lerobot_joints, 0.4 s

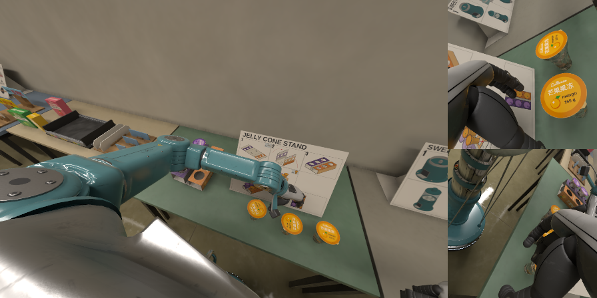R joints 27 77 -31 119 103 -76 -66, 319 -323 233, 2 -14 -99, -12 98 -14, 42, tips 15 8 118, 15 86 118, 6 44 74. L joints 59 23 -84 100 38 -56 35, 432 -17 133, 0 1 -100, -67 74 1, 93, tips 15 7 124, 22 -101 125, 4 -100 125. Torso joints 396. Base. Head 33 45. Camera 109 44 675, 59 38 -71, 54 -84 0
{"right_j1.pos": 26.9, "right_j2.pos": 77.3, "right_j3.pos": -31.0, "right_j4.pos": 118.5, "right_j5.pos": 102.5, "right_j6.pos": -76.2, "right_j7.pos": -65.9, "right_grip.pos": 44, "right_thumb_x.pos": 15.0, "right_thumb_y.pos": 7.9, "right_thumb_z.pos": 117.9, "right_index_x.pos": 15.2, "right_index_y.pos": 86.1, "right_index_z.pos": 118.5, "right_middle_x.pos": 6.1, "right_middle_y.pos": 43.6, "right_middle_z.pos": 74.5, "left_j1.pos": 59.4, "left_j2.pos": 23.2, "left_j3.pos": -84.1, "left_j4.pos": 100.1, "left_j5.pos": 37.7, "left_j6.pos": -56.1, "left_j7.pos": 34.7, "left_grip.pos": 97, "left_thumb_x.pos": 14.6, "left_thumb_y.pos": 7.1, "left_thumb_z.pos": 124.2, "left_index_x.pos": 21.5, "left_index_y.pos": -100.8, "left_index_z.pos": 125.1, "left_middle_x.pos": 3.9, "left_middle_y.pos": -100.2, "left_middle_z.pos": 125.1, "t1.pos": 396.0, "forward.pos": 0.0, "left.pos": 0.0, "turn_left.pos": 0.0, "pan.pos": 32.5, "tilt.pos": 45.2}

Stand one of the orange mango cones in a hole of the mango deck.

{"right_j1.pos": 26.8, "right_j2.pos": 77.4, "right_j3.pos": -31.0, "right_j4.pos": 118.5, "right_j5.pos": 102.6, "right_j6.pos": -76.1, "right_j7.pos": -66.0, "right_grip.pos": 44, "right_thumb_x.pos": 15.0, "right_thumb_y.pos": 7.8, "right_thumb_z.pos": 117.9, "right_index_x.pos": 15.2, "right_index_y.pos": 86.0, "right_index_z.pos": 118.5, "right_middle_x.pos": 6.2, "right_middle_y.pos": 43.6, "right_middle_z.pos": 74.6, "left_j1.pos": 60.3, "left_j2.pos": 3.8, "left_j3.pos": -84.5, "left_j4.pos": 82.2, "left_j5.pos": 35.8, "left_j6.pos": -56.8, "left_j7.pos": 36.0, "left_grip.pos": 97, "left_thumb_x.pos": 14.6, "left_thumb_y.pos": 7.1, "left_thumb_z.pos": 124.2, "left_index_x.pos": 21.4, "left_index_y.pos": -100.8, "left_index_z.pos": 125.1, "left_middle_x.pos": 4.6, "left_middle_y.pos": -100.7, "left_middle_z.pos": 125.0, "t1.pos": 396.2, "forward.pos": 0.1, "left.pos": 0.0, "turn_left.pos": 0.0, "pan.pos": 32.6, "tilt.pos": 45.2}
